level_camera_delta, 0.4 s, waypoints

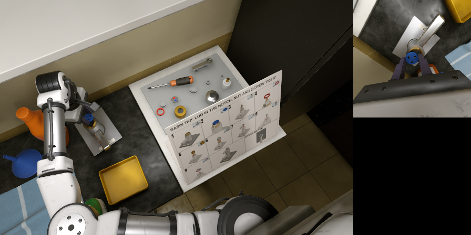R -330 735 309, 2 100 0, -7 0 -100, 33. Base. Camera 871, -1 92 38, 100 1 0

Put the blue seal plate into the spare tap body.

R498505491500513500490 B500500500
